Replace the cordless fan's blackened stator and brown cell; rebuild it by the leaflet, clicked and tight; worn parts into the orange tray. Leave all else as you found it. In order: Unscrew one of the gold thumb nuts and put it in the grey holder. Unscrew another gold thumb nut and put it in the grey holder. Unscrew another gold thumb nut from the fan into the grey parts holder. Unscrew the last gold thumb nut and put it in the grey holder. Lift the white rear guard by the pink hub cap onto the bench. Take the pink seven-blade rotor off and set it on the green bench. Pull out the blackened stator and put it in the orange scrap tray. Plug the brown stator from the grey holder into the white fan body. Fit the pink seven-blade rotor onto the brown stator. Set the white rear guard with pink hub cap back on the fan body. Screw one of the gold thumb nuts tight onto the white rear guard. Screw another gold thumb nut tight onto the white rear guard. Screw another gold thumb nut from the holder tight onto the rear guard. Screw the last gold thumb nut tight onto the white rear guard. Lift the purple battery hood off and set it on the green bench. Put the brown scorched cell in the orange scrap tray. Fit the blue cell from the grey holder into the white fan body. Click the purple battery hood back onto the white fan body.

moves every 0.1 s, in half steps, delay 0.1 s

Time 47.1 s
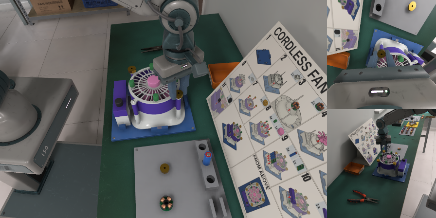C552 R506609346499600500420500439023e425516349

R503502497498376499500
R503502499499376502500
R503504497499376502500
R503504497500376500500
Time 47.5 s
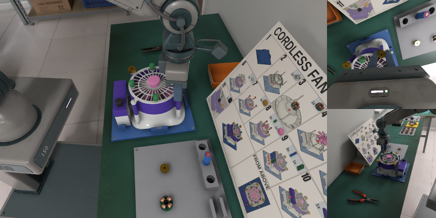C552 R506609346500600500497500400022e425516344

R503504497500376500500
R503504497500376500500
R503504497499376502500
R503504497499376502500
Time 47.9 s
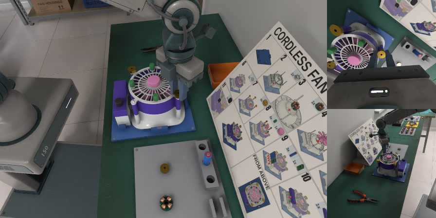C552 R506609346500600500576500435022e425516338

R501506496499376502500
R501506496500376500500
R501506496499376502500
R501506496499376502500
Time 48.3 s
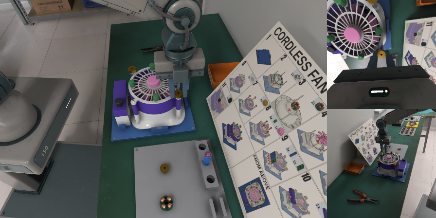C552 R506609346500600500598500519022e425517333

R501506496501376503500
R501508496501376503500
R501508496499384502500
R501508496499426502500
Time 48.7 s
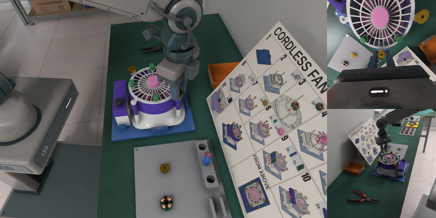C552 R506609346500600500546500589022e426519327

hold
R501508496500494500500
hold
hold
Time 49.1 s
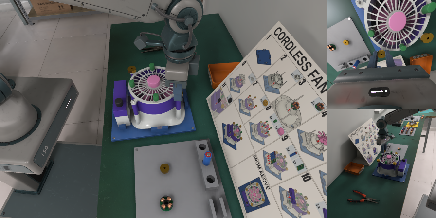C552 R506608346500600500516500599022e426520324

R501508496498550499510
R501506496498598499509
R501506498498620499500
R502498501499622497500
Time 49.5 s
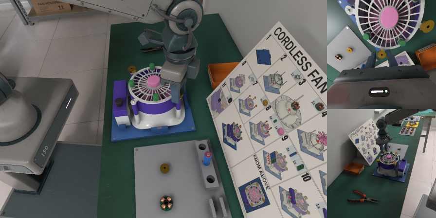C552 R506609346499600500548500588031e426519327

R502498501499622497500
R500498500501622498500
R500498500501622498500
R500498500499622497500
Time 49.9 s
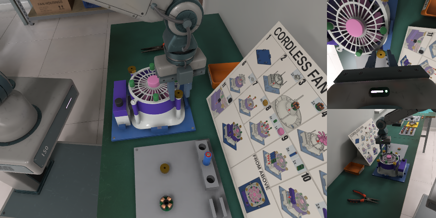C552 R506610346500600500599500517031e426517333

R500500500498620499500
R500500500500620500500
R500498500501622498500
R500498500501622498500
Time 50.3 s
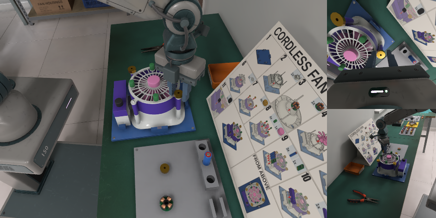C552 R506609346499600500576500434031e425517339

R500498500501622498500
R500500500500622500500
R500500500500622500500
R500500500500620500500
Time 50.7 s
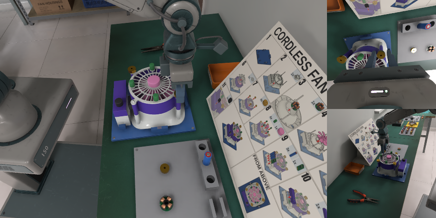C552 R506609346500600500496500400031e425516344

R500500500501620498500
R500500500499622497500
R499498502500622500500
R499498502500622500500
